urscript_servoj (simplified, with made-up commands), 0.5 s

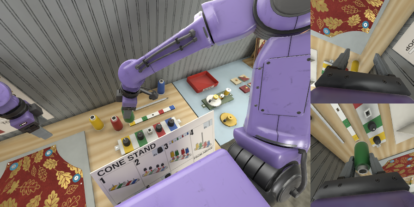R joints 148 16 36 117 -22 -43 -12, 434 -45 179, 9 25 -97, -95 30 -1, 43. L joints 136 49 39 104 -40 -85 -13, 500 277 172, 0 0 -100, 97 25 0, 72. Torso joints 709. Base. Head -25 54. Camera 117 -31 636, 53 -25 -81, -42 -91 0
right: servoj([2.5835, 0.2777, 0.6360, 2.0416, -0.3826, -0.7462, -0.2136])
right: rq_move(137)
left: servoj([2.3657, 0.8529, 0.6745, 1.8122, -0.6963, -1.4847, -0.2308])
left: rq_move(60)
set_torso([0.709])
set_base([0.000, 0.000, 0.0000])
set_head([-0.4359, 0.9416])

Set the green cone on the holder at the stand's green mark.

right: servoj([2.5919, 0.4182, 0.6428, 2.2537, -0.5240, -0.7274, -0.3942])
right: rq_move(164)
left: servoj([2.3658, 0.8531, 0.6744, 1.8110, -0.6962, -1.4853, -0.2317])
